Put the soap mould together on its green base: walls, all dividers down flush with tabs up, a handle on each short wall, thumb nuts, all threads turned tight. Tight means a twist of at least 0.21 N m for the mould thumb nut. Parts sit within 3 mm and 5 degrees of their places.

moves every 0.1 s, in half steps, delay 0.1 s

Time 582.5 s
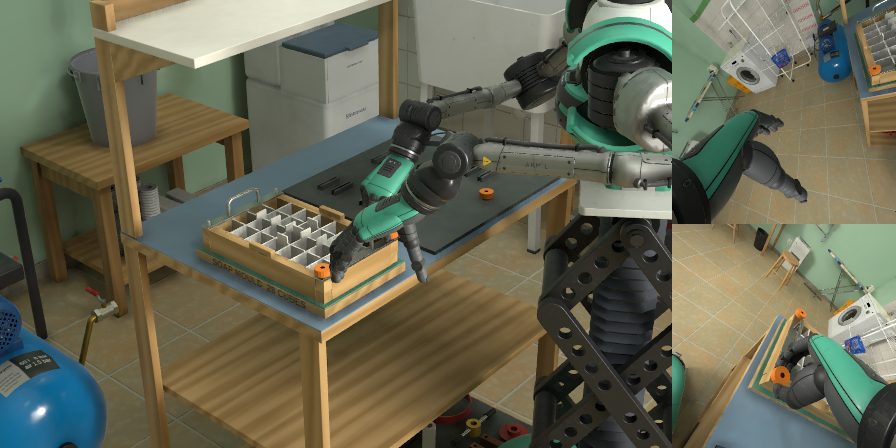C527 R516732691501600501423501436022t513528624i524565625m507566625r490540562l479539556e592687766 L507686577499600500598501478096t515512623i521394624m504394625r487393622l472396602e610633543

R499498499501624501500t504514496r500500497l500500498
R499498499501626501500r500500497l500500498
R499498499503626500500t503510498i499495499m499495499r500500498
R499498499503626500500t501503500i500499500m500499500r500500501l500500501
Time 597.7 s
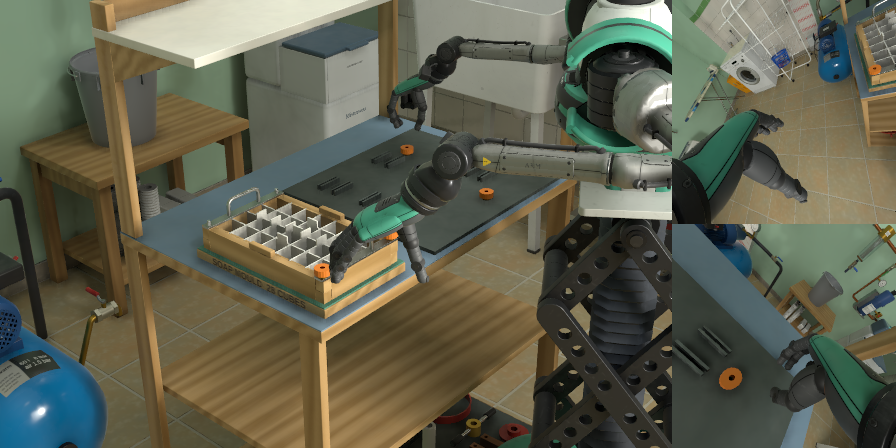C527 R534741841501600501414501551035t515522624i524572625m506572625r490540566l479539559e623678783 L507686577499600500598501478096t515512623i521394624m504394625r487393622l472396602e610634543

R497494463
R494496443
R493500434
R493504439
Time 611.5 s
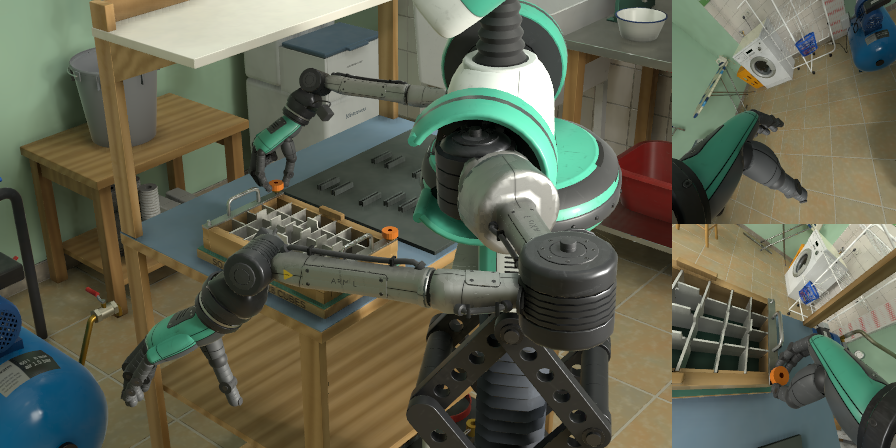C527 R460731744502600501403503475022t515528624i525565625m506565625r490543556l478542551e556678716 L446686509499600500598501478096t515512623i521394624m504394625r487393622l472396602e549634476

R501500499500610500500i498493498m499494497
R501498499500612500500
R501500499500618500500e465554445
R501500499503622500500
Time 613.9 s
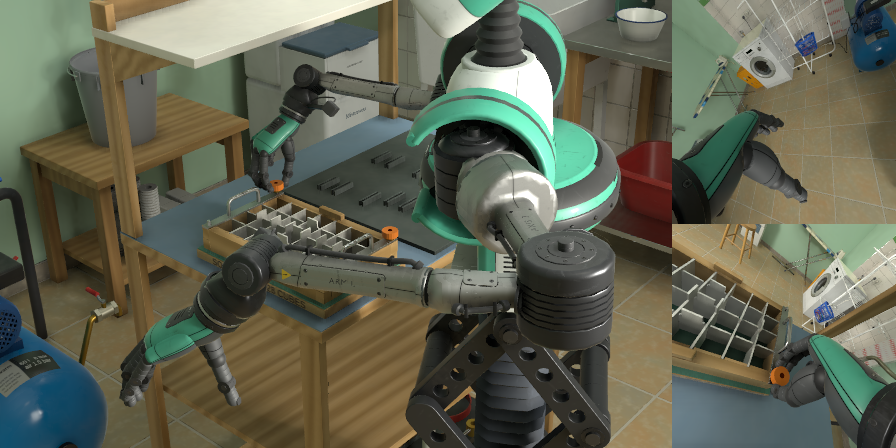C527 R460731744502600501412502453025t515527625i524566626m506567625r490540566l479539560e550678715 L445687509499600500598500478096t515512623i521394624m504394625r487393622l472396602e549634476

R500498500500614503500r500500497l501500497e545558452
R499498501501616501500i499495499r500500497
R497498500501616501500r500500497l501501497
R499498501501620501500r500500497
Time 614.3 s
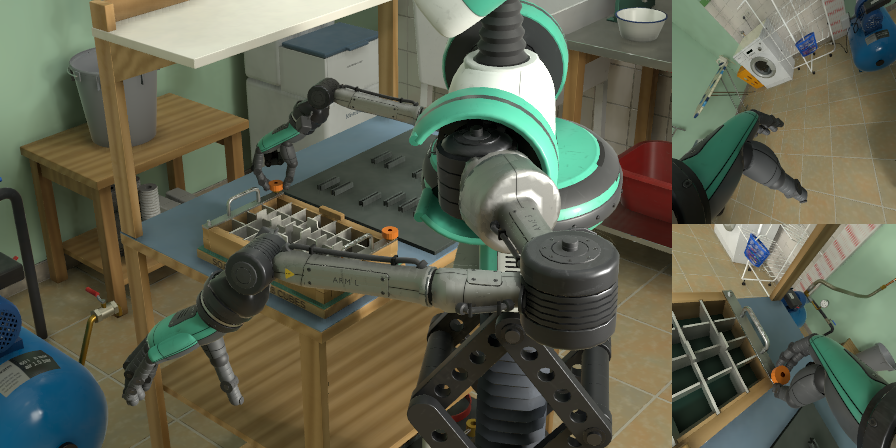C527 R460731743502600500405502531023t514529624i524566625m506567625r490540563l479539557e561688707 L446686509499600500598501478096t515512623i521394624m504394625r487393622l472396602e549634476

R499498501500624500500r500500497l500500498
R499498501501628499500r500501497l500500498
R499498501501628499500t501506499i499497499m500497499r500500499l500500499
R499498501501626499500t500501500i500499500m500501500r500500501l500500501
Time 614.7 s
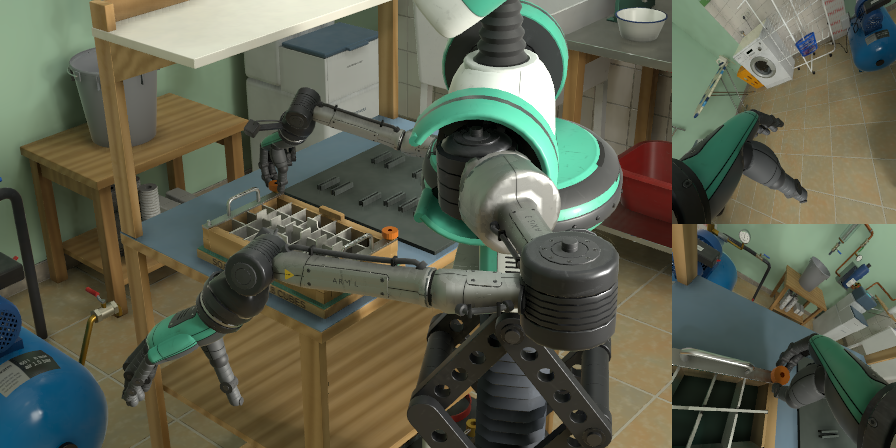C527 R460731743501600499461501592023t515528624i524566625m506566625r490540559l479540554e550696696 L446686509499600500598501478096t515512623i521394624m504394625r487393622l472396602e549634476

R500496500503580497500t499500500i500501500
R500496500503488497500t500500499i500502500m500502500
R503498503501414499500t500499500i500503500m500502500r500500501
R503498503500382500500t500498500i500503500m500503500
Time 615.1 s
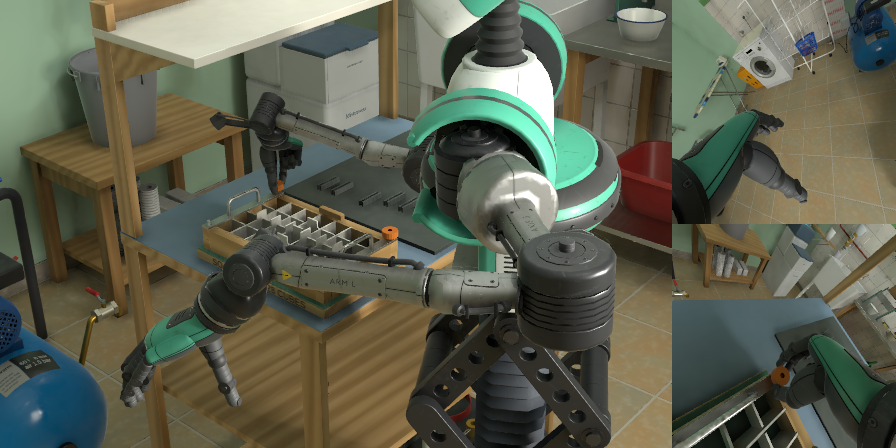C527 R460731743501600500508499600026t514526624i524567625m506568625r490540560l478540554e537696690 L445687509499600500598500478096t515512623i521394624m504394625r487393622l472396602e549634476

R501498501501376501500m500501500e602482556
R500498500500374503500t500499500r500500501l501500501
R499498499499376501500r500500502l500500502
R497496500499382501500r500501503
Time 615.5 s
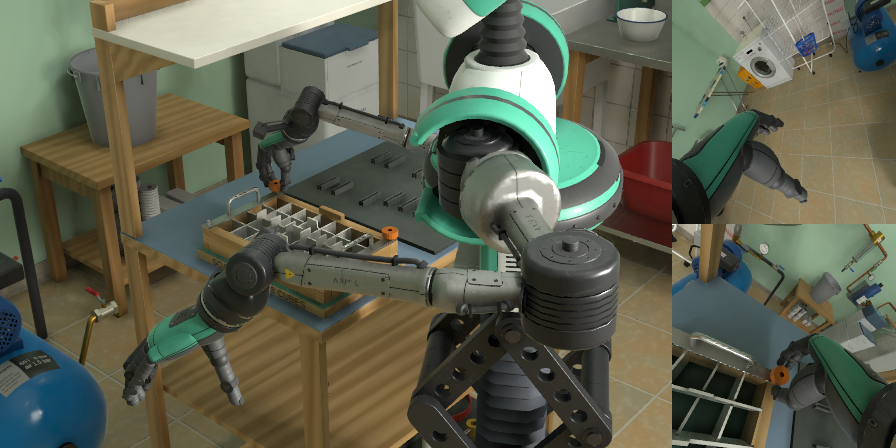C527 R460731743503600501430501571030t515525624i524570625m506570625r490540561l479540555e557693701 L446686509499600500598501478096t515512623i521394624m504394625r487393622l472396602e549633476

R499496501499386504500r500501503l500500502
R500496503497388503500r500500502
R500496503497386503500t500503500i500497500m500498500r500499503l501499503e442466527
R499496501499382501500t500505500i500495500m500495500
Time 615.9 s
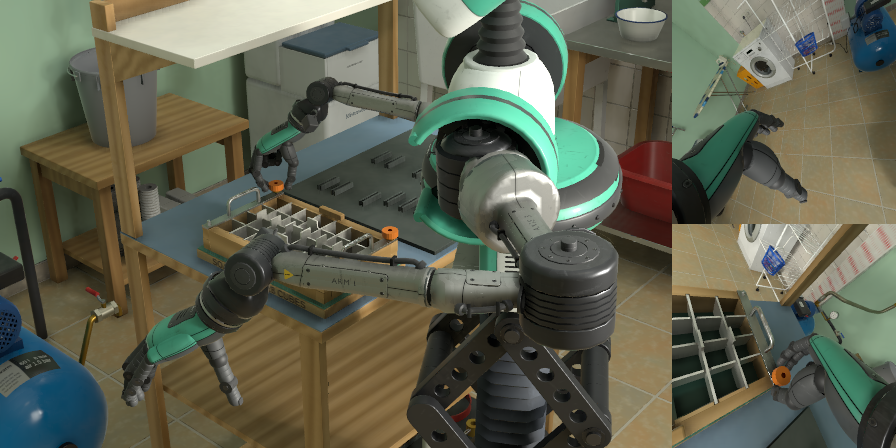C527 R460731743503600501400503497030t515524624i524570625m506569625r490541564l478540557e559683712 L446686509499600500598501478096t515512623i521394624m504394625r487393622l472396602e549633476

R497498497497386503500t500505500i500495500
R499494499497426503500t500501500i500499500m501500500
R499494499499470501500t500505498i499498499m500500499r500500499l500501499
Rt500510497i499497499m500498499r500500497l500500498
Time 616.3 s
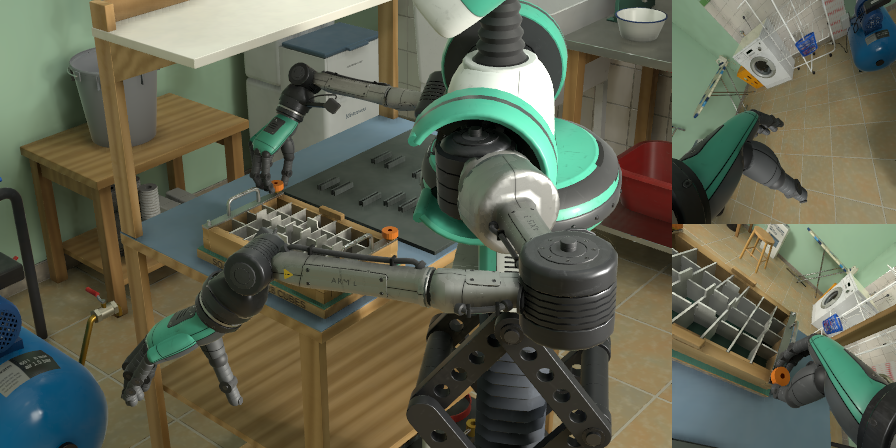C527 R460731743501600501427501431025t515526625i524566626m506566625r490540566l479539560e541676714 L446686509499600499598500478096t515512623i521394624m504394625r487393622l472396602e549634476

Rt500513497i499495499m500495499l501500497
R500498500500508500500m500495499r500500497l501500497
R497500500500550500500i500494498m500495498r500500497
R497500500501596499500r500500497l500500497
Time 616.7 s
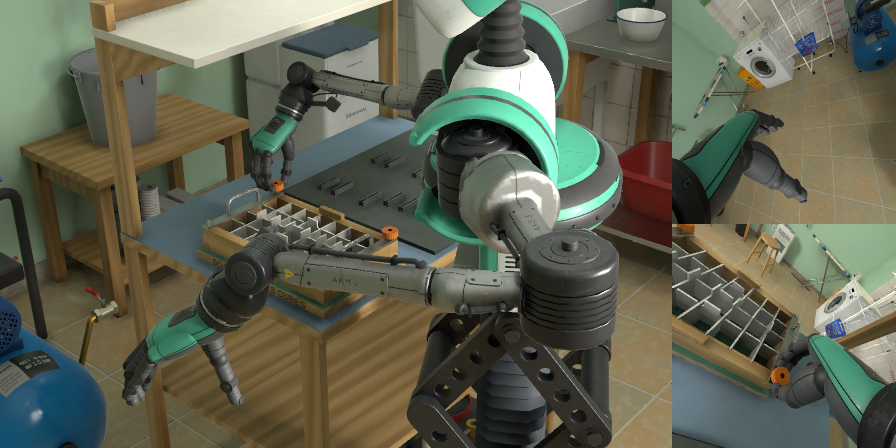C527 R460731743501600501428501431023t515528624i523566625m506566625r490540563l479539557e541676714 L446686509499600499598501478096t515512623i521394624m504394625r487393622l472396602e549634476

R499498499500614500500i499496499r500500497e599542483
R499498499500614503500r500500497l500500498e569552464
R499498501500616503500
R499498501501618501500t502512497r499501498l500501498e514550449
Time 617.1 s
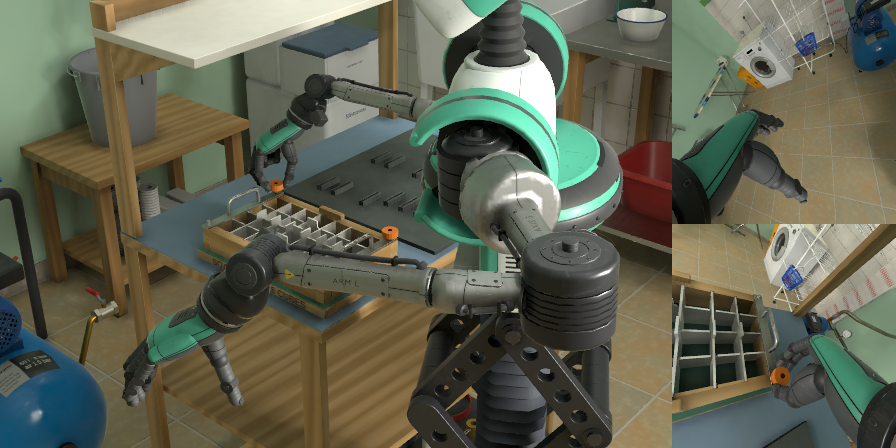C527 R460731743502600501400502496023t514528624i524565625m506566625r491540559l479539554e558685710 L446686509499600500598501478096t515512623i521394624m504394625r487393622l472396602e549634476

R499498501501620499500
R499498501501622499500
R499500501501624499500i499495499r500501499l500501499
R500498503501626499500t502511497i499496499
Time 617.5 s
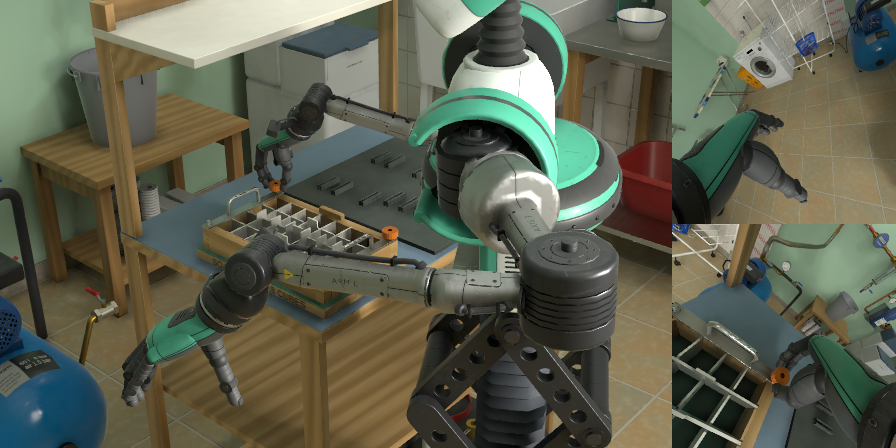C527 R460731743501600500423501564023t514528624i524565625m506566625r490540558l479540552e556694699 L446686509499600500598501478096t515512623i521394624m504394625r487393622l472396602e549634476

R500498503501626499500t501505499i500498500m500498500
R499498501503622497500t499500500i500501500m500501500r500499501l500499501
R500498500501554496500t499500500m500502500
R500498500501460496500t500499500i500503500m500502500
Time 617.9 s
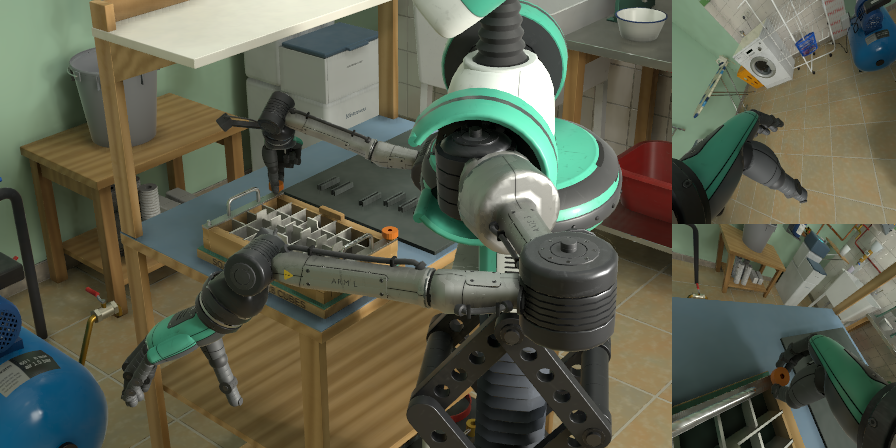C527 R460730743500600501511500599024t514526625i524565625m506566625r490541557l478541551e536697688 L446687509499600500598501478096t515512623i521394624m504394625r487393622l472396602e549634476

R504500501500398497500t501498500i500503500m500502500
R504500501500378500500m500502500e608498551
R503500500500374500500m500501500
R499500499500374500500
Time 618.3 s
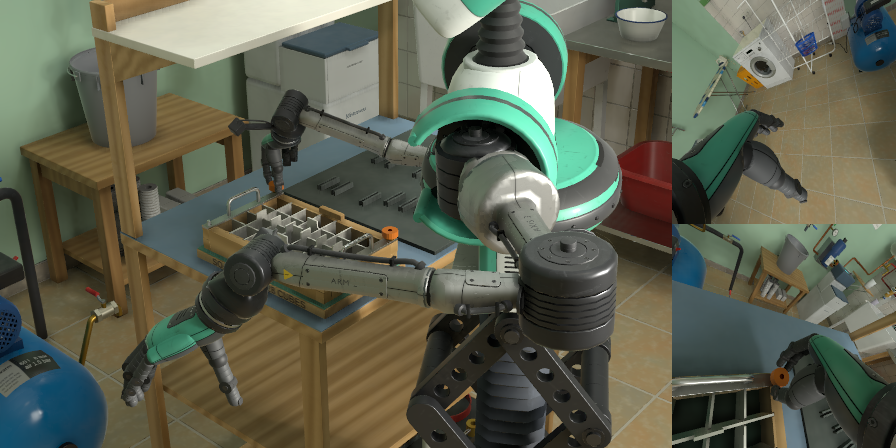C527 R460731743501600501462500592030t515524625i524569625m506569625r490540558l478540552e548697694 L446686509499600500598501478096t515512623i521394624m504394625r487393622l472396602e549634476

R497500497500376500500t500499500r500500503l501500502
R500498500499378501500r500500504l501498503
R501498501499380501500r500499503l501499505
R500498503499382501500r500500502
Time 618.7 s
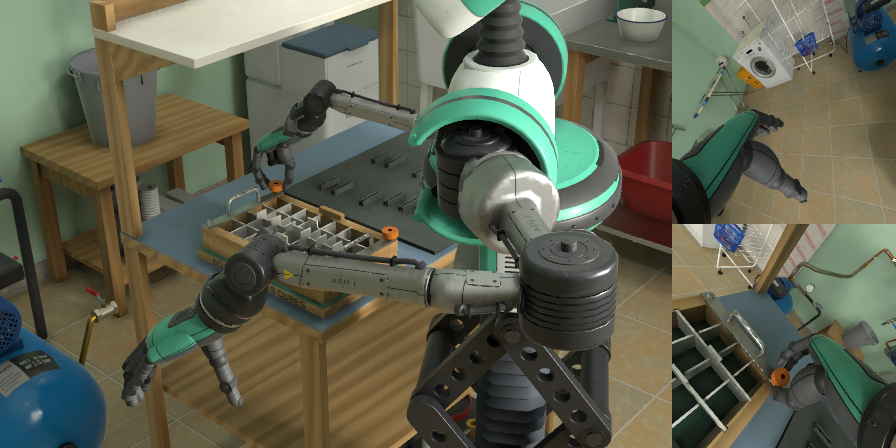C527 R460731743503600502405502530031t515524625i524569625m506569625r490540560l479539554e560689707 L446686509499600500598501478096t515512623i521394624m504394625r487393622l472396602e549634476

R500498503499380501500t500507500i500495500m500495500r500501505l500501504
R499498501497378500500r500501504
R499496499497428503500t500507500i500495500m500495500
R499498499497520503500t500504499i500499500m500499500
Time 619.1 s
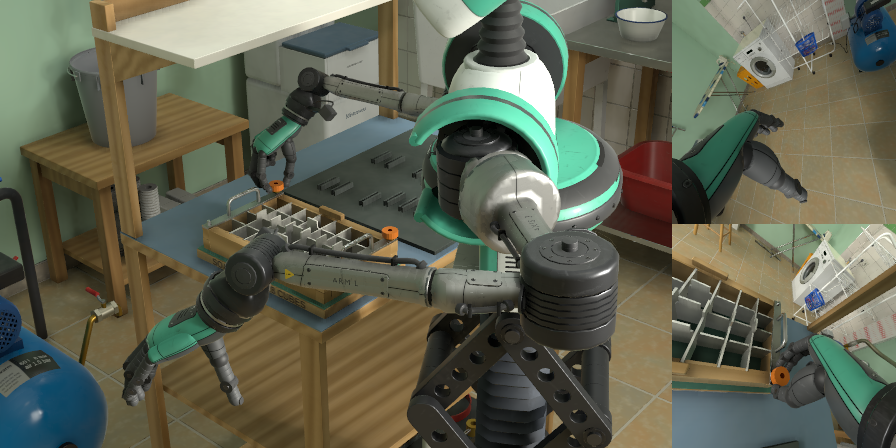C527 R460731743502600502414503448025t515527625i524566626m506566625r490540565l479539559e547679714 L446686509499600500598501478096t515512623i521394624m504394625r487393622l472396602e549634476

R501500499499592501500t499510497i499498499m500499499r500500499l500500499e581536487
R503498497500616500500t500514495i499496498m500497498r500500497l500500497e578554464
R501498499499618501500t502514496i499495498m500496498l501500497e551558452
R497498500499618501500t504512497i499493498m500494498r500500497
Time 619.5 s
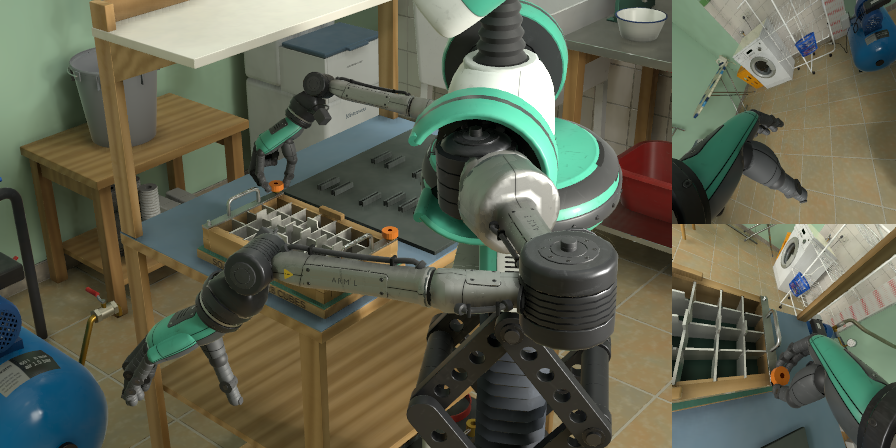C527 R460731743502600501401502487023t513528624i524566625m506566625r490540565l479539558e557684711 L446686509499600500598501478096t515512623i521394624m504394625r487393622l472396602e549634476

R497498500500620500500r500500497l501501498
R497498500503622500500l500500498e462548436
R499498501501624499500t504512497r500500497l500500498
R499498501501626499500l500500498
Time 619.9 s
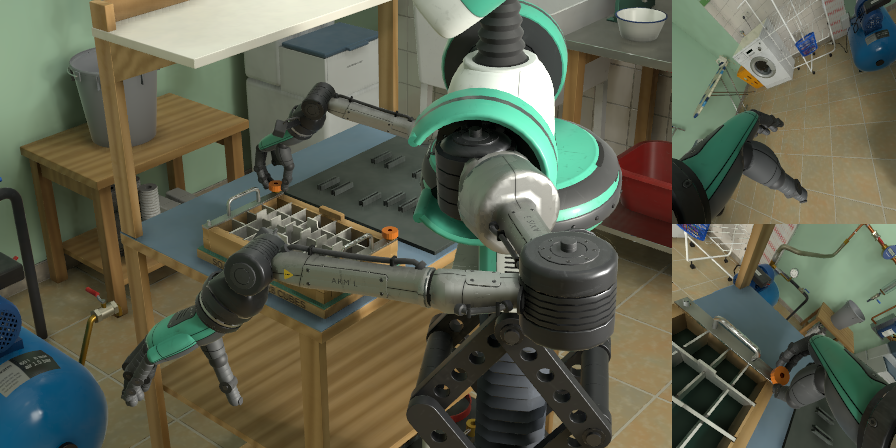C527 R460731743501600500424501566022t514528624i524565625m507565625r490540561l479540555e557694700 L446686509499600500598501478096t515512623i521394624m504394625r487393622l472396602e549634476

R497498500501626499500t502508498i499496499m500497499
R497498500501626499500t499502500i500499500m499500500r500500501l500500501
R499496499500588497500t499500500i500501500m500501500
R499496499501498496500t500499500i500502500m500502500
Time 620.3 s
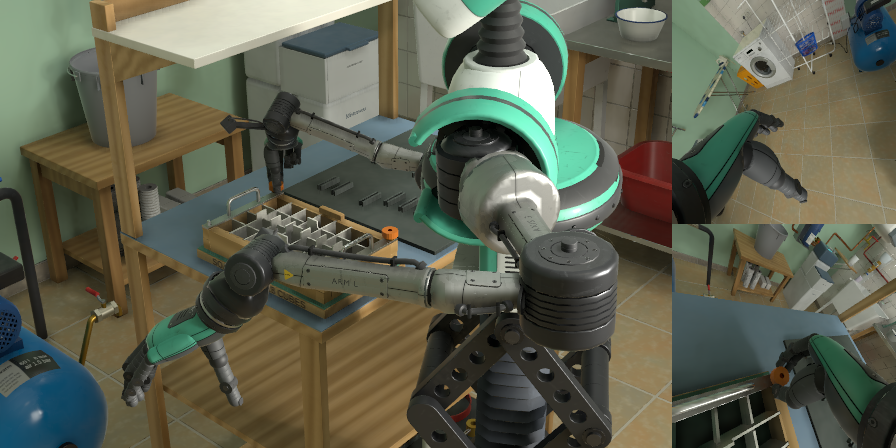C527 R460731743500600500503500600024t514527625i524565625m506565625r491540559l479540554e538698687 L446686509499600500598501478096t515512623i521394624m504394625r487393622l472396602e549634476

R500498500501418496500t501499500i500503500m501502500e575510532
R503500500501382499500t501498500i500503500m500503500
R503500500500376500500m500502500
R500500500499374501500t499499499
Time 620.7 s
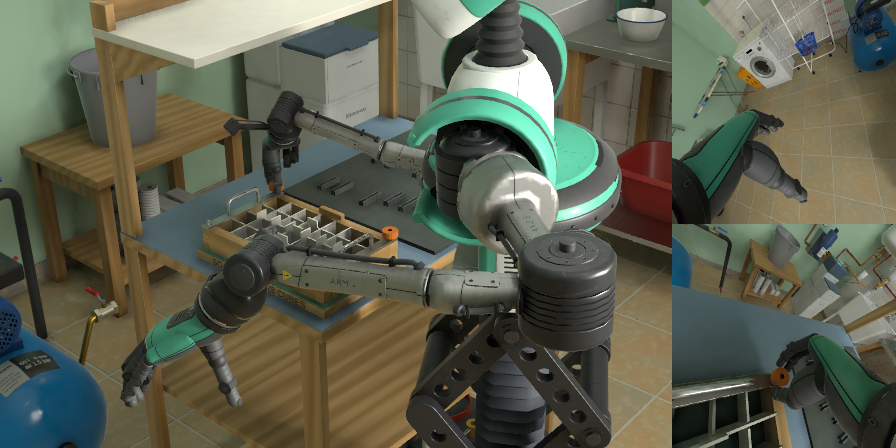C527 R460731743502600501470500595029t514525625i524568625m507568625r491540560l479540555e546698692 L446687509499600500598500478096t515512623i521394624m504394625r487393622l472396602e549634476

R499500499499376501500t500499500r500500502l500500502
R499498499499378501500r500501503l500499503
R499498501499380501500t501500500r500501503l500499504
R500498503499382501500r500500502l500500502
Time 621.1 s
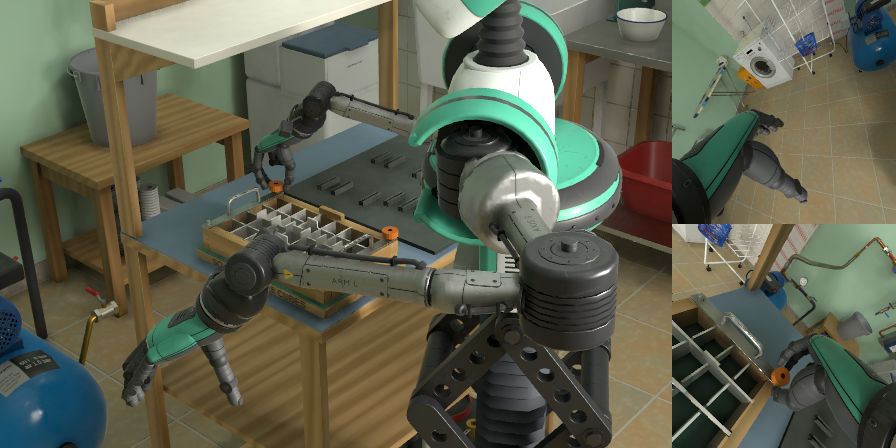C527 R460731743502600501407502538031t514523625i524569625m507569625r491540562l478539557e559691704 L446686509499600500598501478096t515512623i521394624m504394625r487393622l472396602e549634476

R500498503499382501500t501505500i499497500m500497500r499499503l500500502
R500498500499378501500t500505500i499496500m500495500
R499496499497386503500t500505500i500496500
R499494499497428503500t500500499i500496500m500501500
